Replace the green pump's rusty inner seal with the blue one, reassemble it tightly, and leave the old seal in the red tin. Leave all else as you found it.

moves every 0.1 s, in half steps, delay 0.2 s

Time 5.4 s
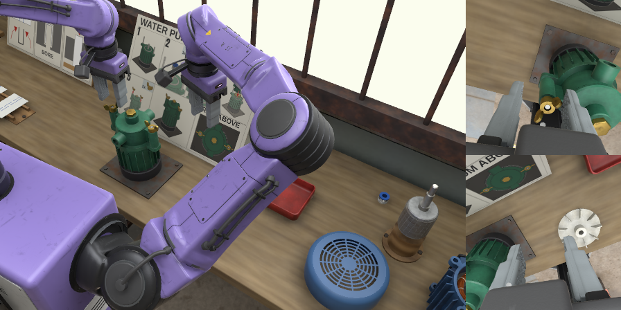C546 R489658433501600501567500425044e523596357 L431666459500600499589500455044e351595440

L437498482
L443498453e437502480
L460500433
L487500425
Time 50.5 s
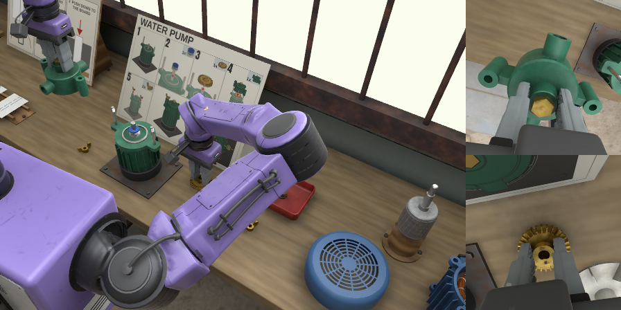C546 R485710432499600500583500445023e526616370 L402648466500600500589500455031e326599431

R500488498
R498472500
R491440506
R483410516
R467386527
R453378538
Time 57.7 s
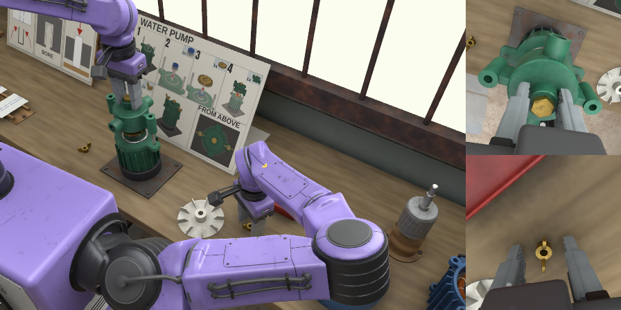C546 R516712397500600500552500414044e543623325 L445660444500600499589500455032e363588434

R500502500500500500461 L500544498
L498528498
hold
hold
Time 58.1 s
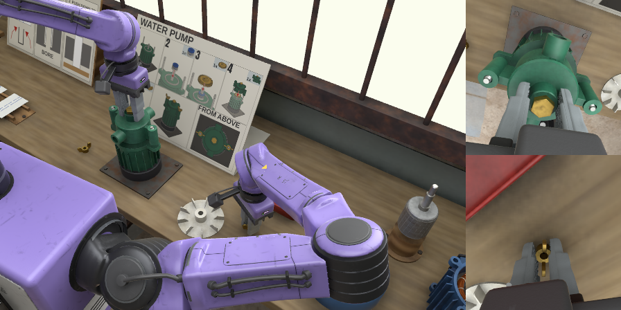C546 R516712397500600500552500414016e543623325 L445668444500600499589500455031e364590437

hold
hold
R500500498 L500498500
hold
hold
L500496500
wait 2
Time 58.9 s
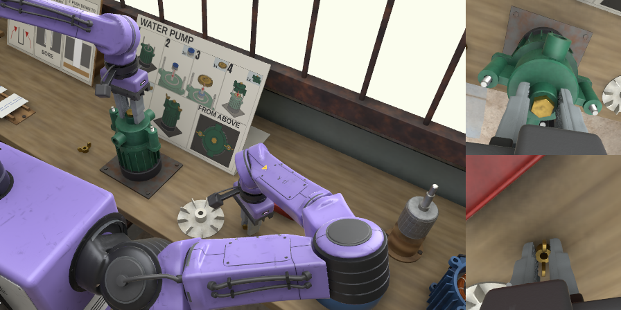C546 R516712397500600500552500414016e543623325 L445668444500600499589500455031e364590437

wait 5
R500498500 L500496500500500500521
R500488500 L500500500
R496472501 L500498498
R484442510500498500500 L498484498
R466412523500496500500 L494462499
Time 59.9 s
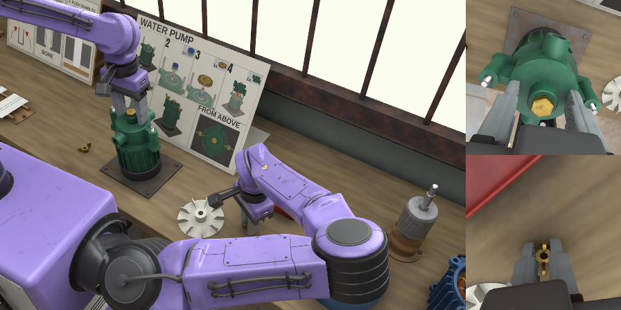C546 R516711397500600500552500414016e543623325 L445668444500600499589500455052e364590437

R441394539500492500500 L476444501
R421390551500488500500 L452440506
R404396561500486500500 L418464509e416498491
R395402567500486500500 L393498514e395514497
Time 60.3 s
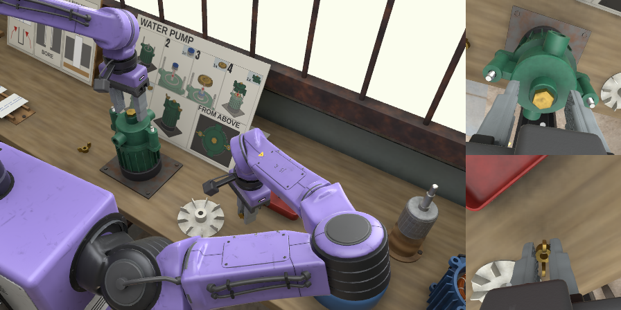C546 R511699400500600500553500416016e541616328 L444662444500600499589500455052e361588434

R390406572500486502500 L382538520e387532507
R389408574500486502500 L384568524500500502492e394544512
R389410574500486502500 L396590530
R389412574500486502500 L407604534
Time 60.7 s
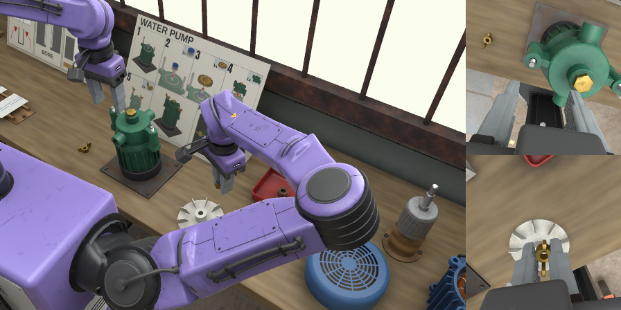C546 R495684410500600500560500420016e535606342 L428662446501600499589499455052e345591434

R387414575500486502500 L416612540500500500500
R385418575500486502500 L423616543e441570520
R383428577500486502500 L431620543502500500500e450572523
R383444577500486500500 L439622541e462570522
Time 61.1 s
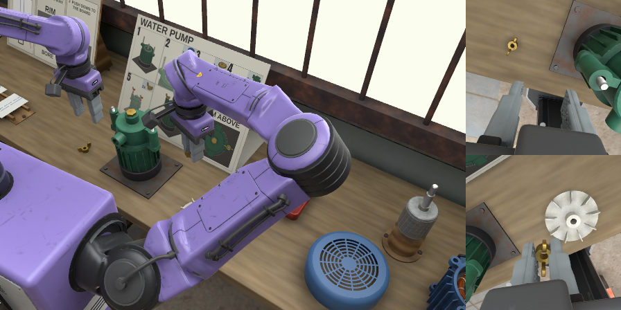C546 R478670421500600500565500424016e524598356 L414677451500600499589500455044e333600437

R403476565 L456612532e478556521
R428506548 L470594523e491542518
R459518527 L484562511e499526513
R482516512502498502500
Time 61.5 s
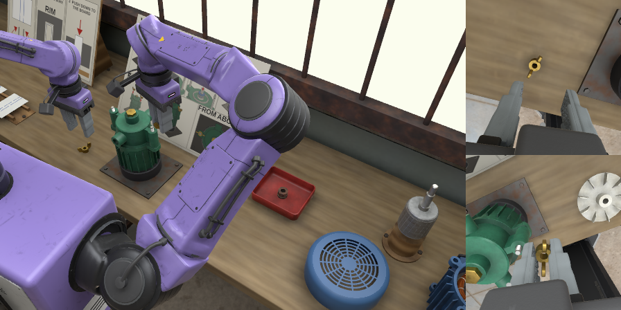C546 R461662433501600499570499429016e512595369 L405695457500600500589500455044e329610441

hold
hold
hold
hold
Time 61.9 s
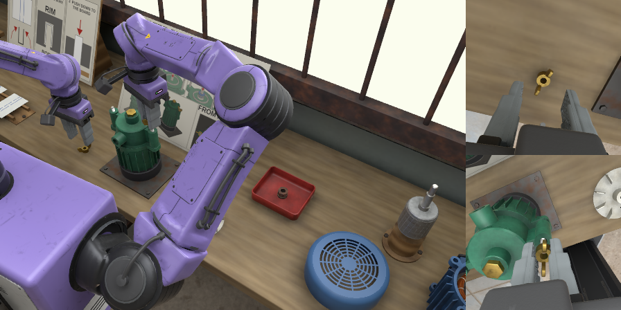C546 R458665435500600500571500429016e511596371 L404701458500600500589500455044e329612441

hold
hold
R502500500 L502498502
R502500502
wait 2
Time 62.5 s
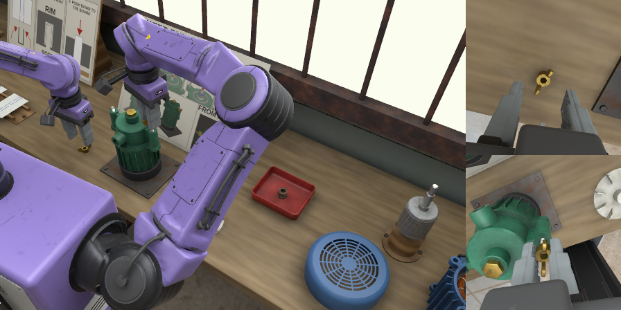C546 R458665435500600500571500429016e511596371 L404701458500600500589500455044e329612441

hold
L500500500
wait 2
R498506500 L500524502500514500500
R498510500500502500500 L500546502500528500500
R498516500500514500500 L500562502500528500500
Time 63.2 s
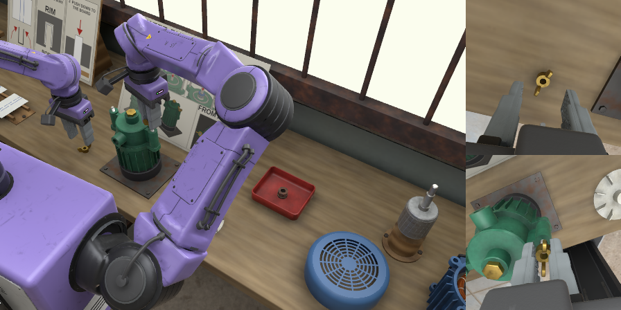C546 R458665435500600500571500429016e511596371 L404701459500600500589500455044e329612442

R498518500500528500500 L500562502500522500500
R500518500500538500500 L500544500
R500514498500542500500
R500512498500532500500 L500510500
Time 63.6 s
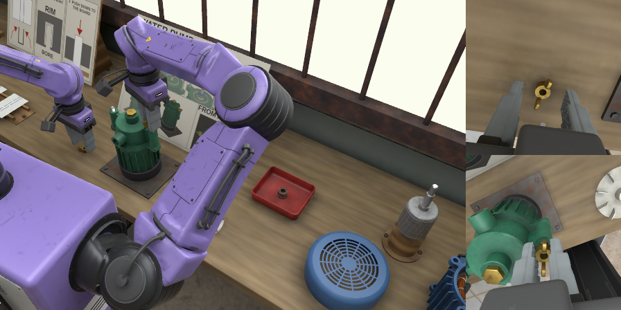C546 R458667435500600500565500424016e511597372 L404710459500600500583500443044e332615445

hold
R500502500
L500500500500500500460
L500500500500500500460
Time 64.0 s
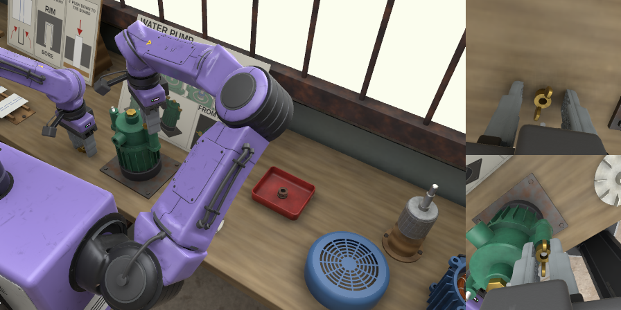C546 R458668435500600500552500415016e511597372 L404712459500600500582500442044e332615445

L500500500500500500477
hold
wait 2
R500502500500500500528
hold
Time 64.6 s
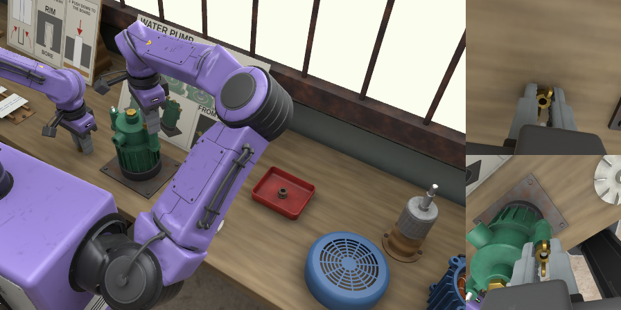C546 R458668435500600500552500414016e511597372 L404712459500600500582500442016e332615445

hold
hold
R502492498
R503482495
R518476498
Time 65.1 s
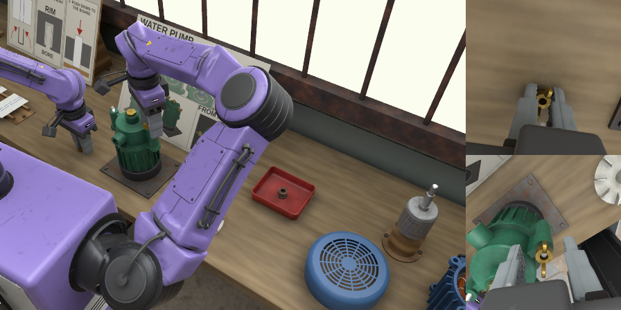C546 R458669435500600500552500414044e511597372 L404712459500600500582500442016e332615445

R542482504
R558490502
R563498489
R549500469
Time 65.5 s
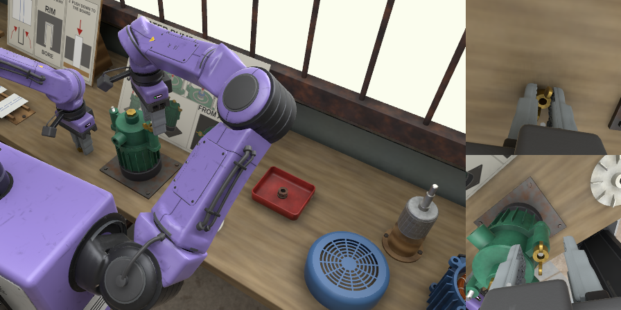C546 R462666435500600500552500414044e513597370 L404712459500600500582500442016e332615445

R524500448
R494500440500500500500
R465500438
R443500451
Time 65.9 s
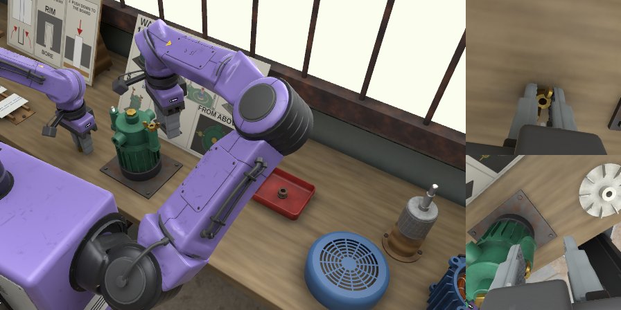C546 R468666430500600501552501414044e518597364 L404712459500600500582500443016e332615445

R428500470
R430500496
R442500524
R469500547
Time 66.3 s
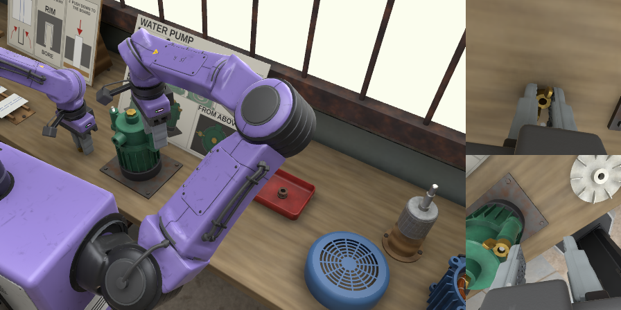C546 R459666424500600501551500414044e516595364 L404712459500600500582500442016e332615445

R498500560
R529500561
R554502552
R568502535
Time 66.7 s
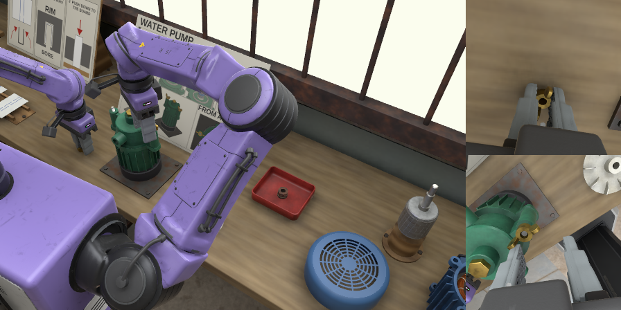C546 R456666431500600499551500414044e512596370 L404712459500600500582500442016e332615445

R573502509
R559502480e533496461
R538500455 Le496506501
R506500442
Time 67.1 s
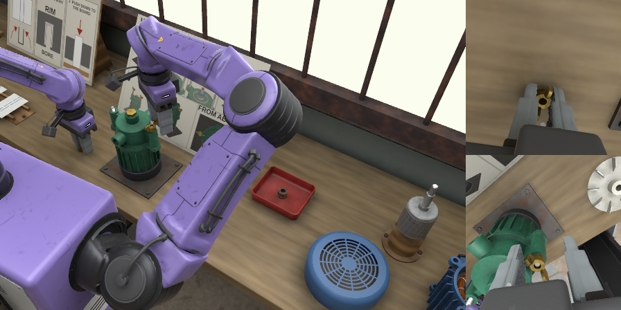C546 R466666435499600500552500414044e516597368 L404712459500600500582500443016e332615445

R477500437
R452500445
R433500461
R428500486
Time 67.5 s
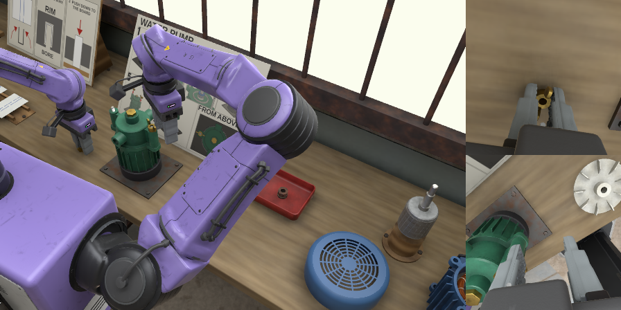C546 R465666426500600501551501414044e518596362 L404712459500600500582500442016e332616445

R435500513
R457500540 L500500500
R487500556
R517500562
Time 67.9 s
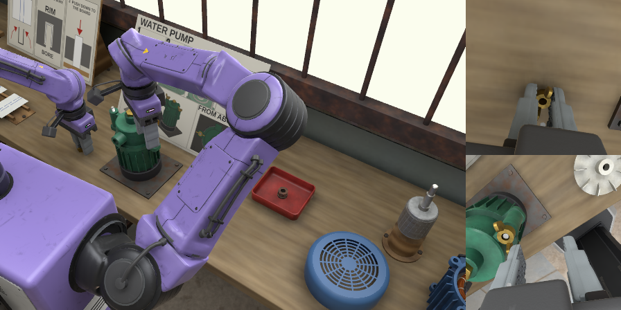C546 R456666426500600500551500414044e513595367 L404712459500600500582500442016e332616445

R545500558
R564502542
R575502519
R565502491
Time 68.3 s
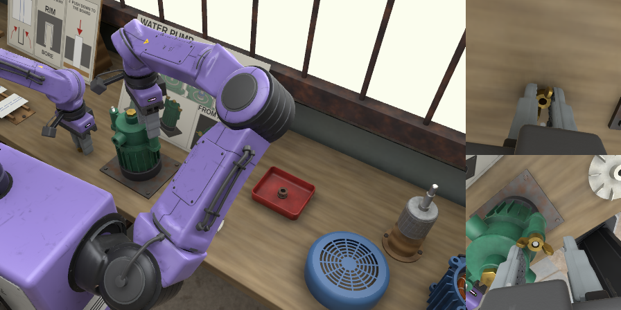C546 R459666434500600500552500414044e512597370 L404712459500600500582500442016e332616445

R548500464
R517500445
R489500437
R461500441
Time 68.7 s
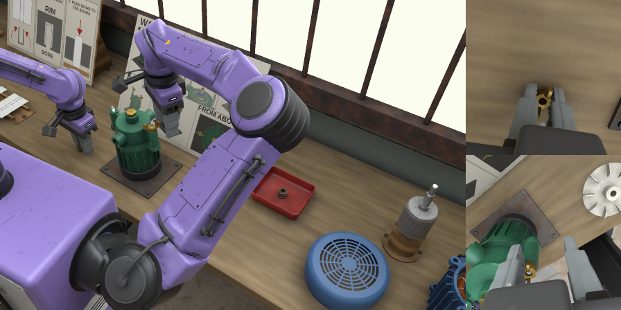C546 R468666432499600500552501414044e518597365 L404712459500600500582500443016e332616445

R439500453
R430500476
R429500502
R447500529 L500494500
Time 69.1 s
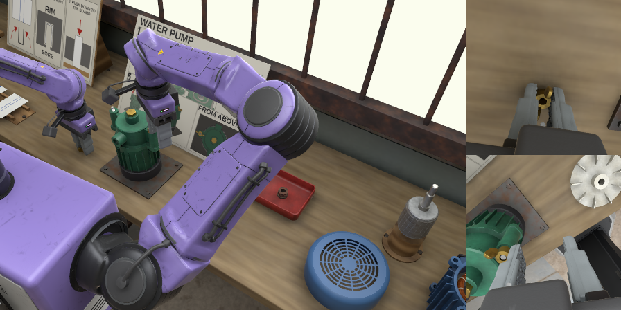C546 R461666424500600501551500414044e517596364 L404712459500600500582500442016e332616445

R474500550e463500538 L500482500
R504502560 L502454500500498500500
R533500561 L502418500500494500500
R557500549 L508386498500490500500e480458472
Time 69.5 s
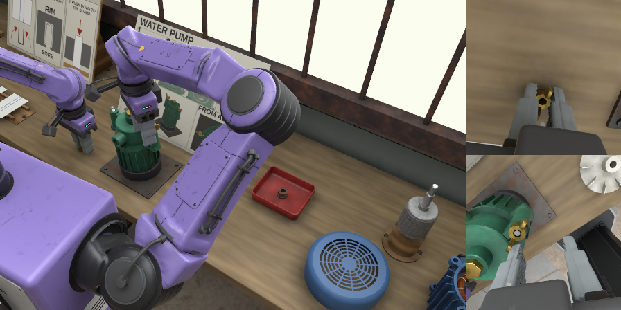C546 R455666429500600500551500414044e512595369 L404710459500600500582500443016e331615444

R574500530 L518362496500486500500e487448468
R568496512 L529354492498482500500e502440469
R547484500 L541350490498480502500e521432471
R531468492 L556354484498480502500
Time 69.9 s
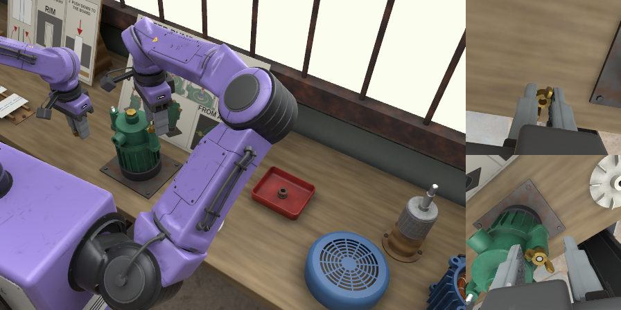C546 R464667435500600500552500414044e514597369 L406691459501600501585500448016e328608440

R531454483 L570360483498480500500
R549454469 L589378477500482500500
R572466452 L608400471500482500500e597432484
R582482444 L610438469500484500500
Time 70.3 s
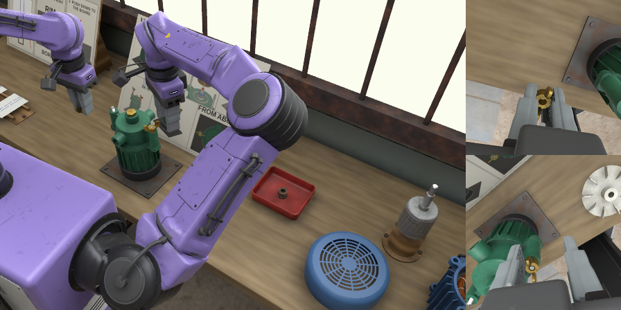C546 R469661434500600500551500414044e516595364 L415670457500600500590500457016e336597436

R579494447 L593482475
R557500462 L564510483
R532502479 L533518491
hold
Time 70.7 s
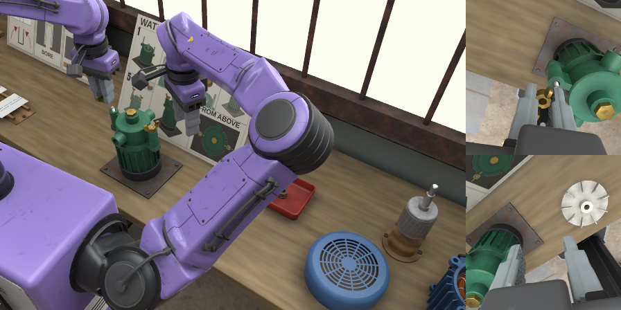C546 R482659426499600501552501414044e524595354 L430663453499600500593501464016e350590435

hold
R502500498
hold
hold
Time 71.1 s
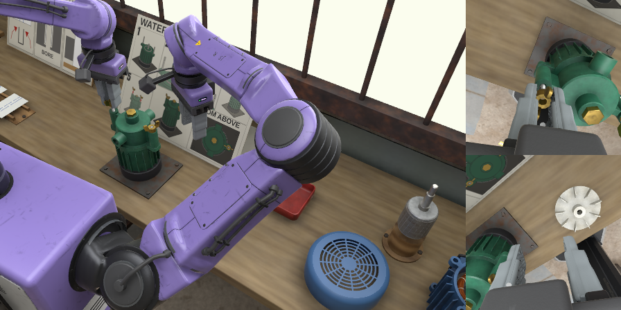C546 R483659425500600500552500414044e525596352 L432665452500600500593500464016e352590435

L498506500
L498510502
L498516502500512500500
L500518502500526500500
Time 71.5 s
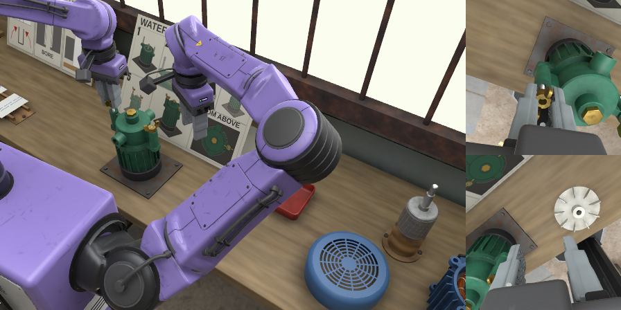C546 R483659425500600500552500414044e525596352 L432665452500600500593500464016e352590436

L500518500500538500500e496522519
L500514500500542500500e494524520
L500512500500532500500
hold
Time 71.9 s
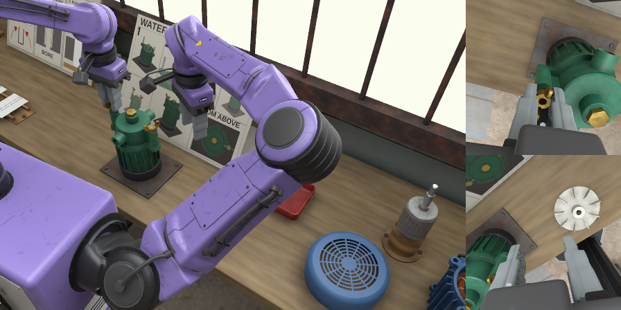C546 R483659424500600500552500414044e525596352 L432667452500600500587500450016e351593438

L500502500
hold
R500500500
hold
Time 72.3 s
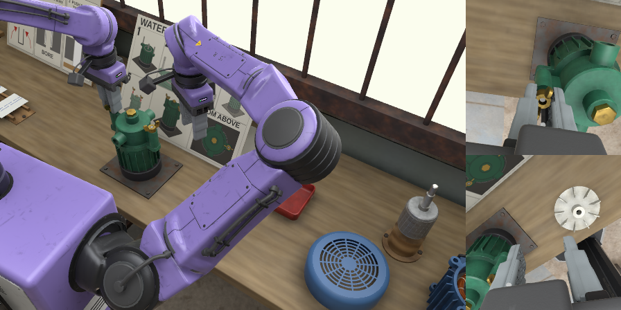C546 R483659425500600500552500414044e525596352 L432668452500600500582500443016e351594439

L500500500500500500528
hold
hold
L500500500
L500498500
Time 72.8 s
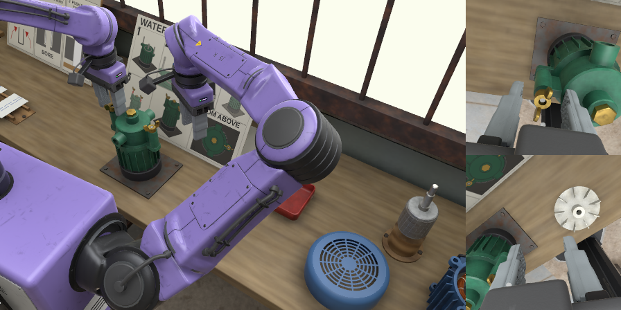C546 R483659425500600500551500414044e525596352 L432668452500600500582500443044e351594439

L498488500
L492480500
L475480487
L456486474
L440494478
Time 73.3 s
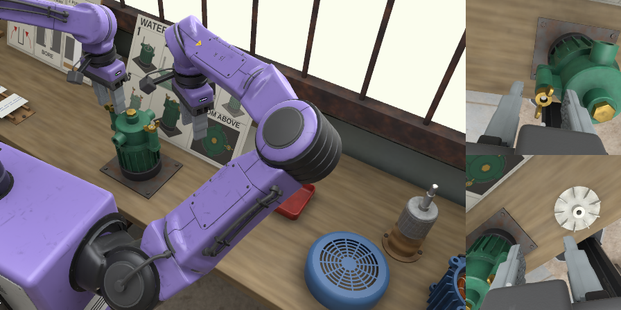C546 R483659425500600500551500414044e525596352 L431666452500600500582500443044e350593438

L438498495e437514491
L450500523
L469502547
L495502564
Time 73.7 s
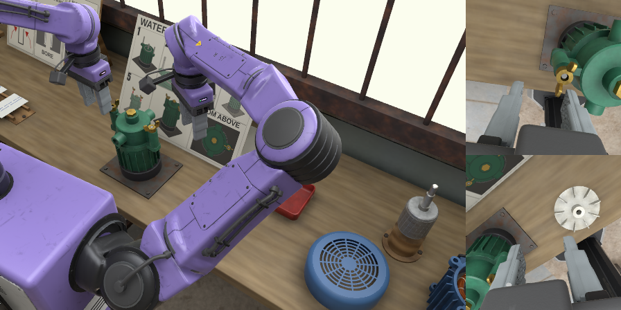C546 R483659424500600500552500414044e525596352 L422665450501600500582499443045e341594436

L519502572
L542502563
L559500547e564502522
L564500515
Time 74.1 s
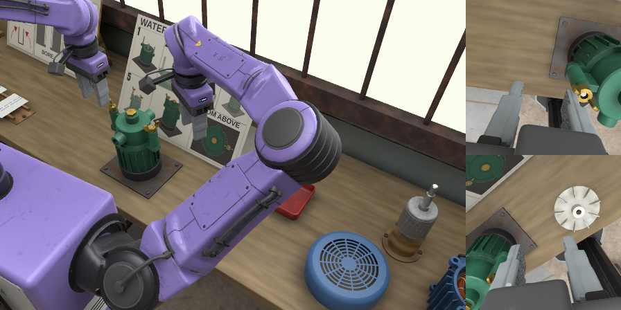C546 R483659424500600500552500414044e525596352 L423666460500600500582500443044e343596438

L558500486
L538500457
L516500438
L486500431
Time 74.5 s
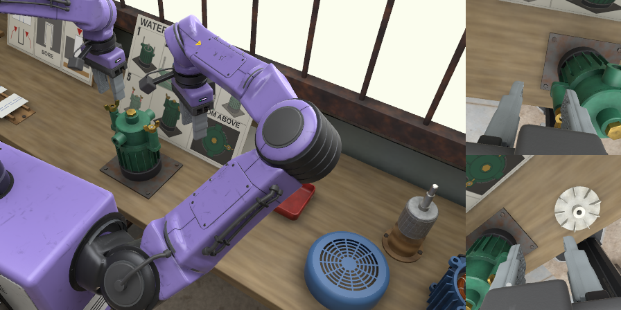C546 R483659425500600500552500414044e525596352 L431666461500600500582500443044e352595440

L461500432e454492483
L443500451
L435500473
L442502508
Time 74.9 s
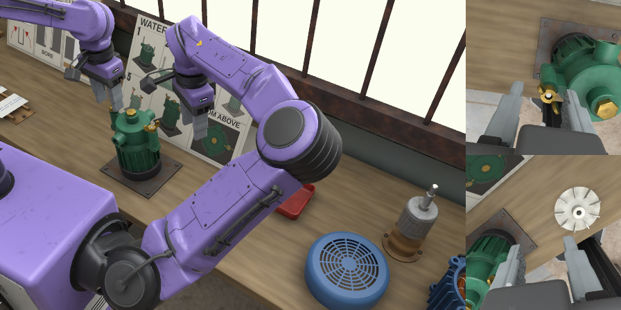C546 R483659425500600500551500414044e525596352 L428666451500600500582500443044e347593437

L456502536
L482502559
L504500571e516514517
L533500569e543510522
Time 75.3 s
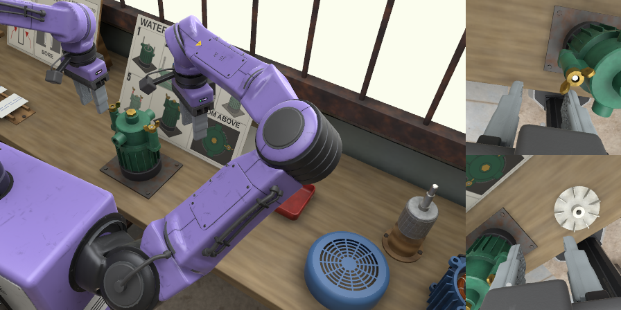C546 R483659424500600500551500414044e525596352 L421666453501600500582499443045e340595436

L553500557
L563502530
L564500501
L546500468
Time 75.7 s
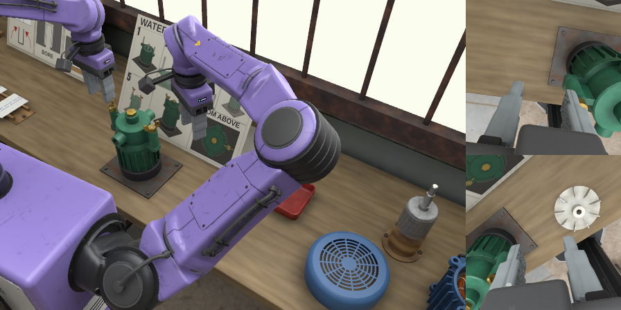C546 R483659425500600500552500414044e525596352 L426666463500600500582500443044e347596439

L526500446
L498500433e485486489
L473500430e462490485
L451500443e444498485
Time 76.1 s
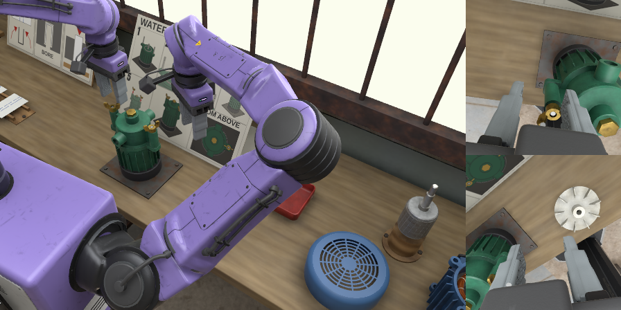C546 R483659425500600500552500414044e525596352 L432666457500600500582500443044e352594439

L437500460e434504485
L437500493
L447500521
L472502551
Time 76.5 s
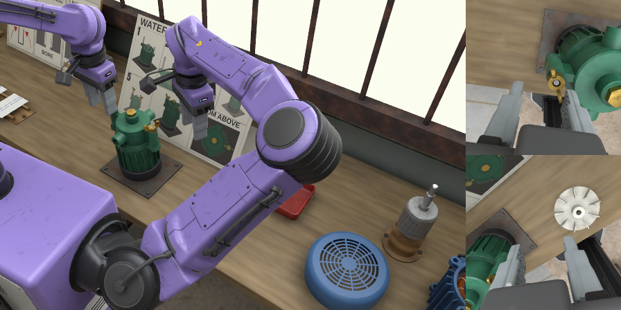C546 R483659424500600500551500414044e525596352 L424666449501600500582500443044e343594436

L493502567
L523502571
L544502564e553506522
L560500543e563502520
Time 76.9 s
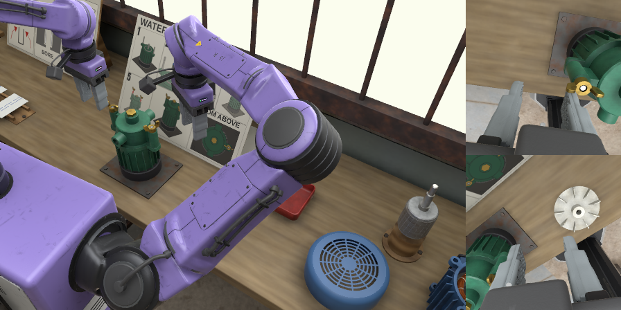C546 R483659424500600500551500414044e525596352 L421666457500600500582499443044e341596437

L564502515e562500514
L555500480e548492504
L538500455
L511500436
